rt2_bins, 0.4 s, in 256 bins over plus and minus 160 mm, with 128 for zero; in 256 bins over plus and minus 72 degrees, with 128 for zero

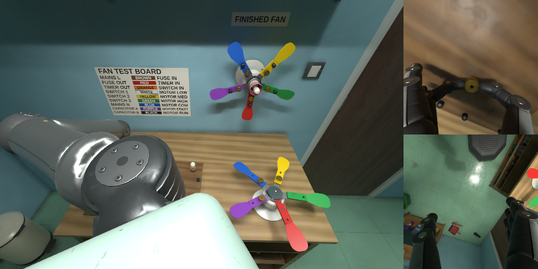R 522 -269 453, 0 0 -100, 0 100 0, 126, tips 0 -75 145, 23 74 147, 0 74 147, -23 74 147. L 48 664 34, 3 0 -100, -100 7 -3, 19, tips 0 21 128, 23 -91 138, 0 -15 130, -23 -91 138. Base. Head 64 42. Camera 89 77 785, 33 66 -67, 90 -44 0

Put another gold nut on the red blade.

0 128 128 128 128 128 128 0 128 128 128 128 128 128 128 128 128 128 128 128 186 98 170 128 128 121 248 128 128 128 128 132 131 128 129 128 128 128 127 128 128 128 128 128
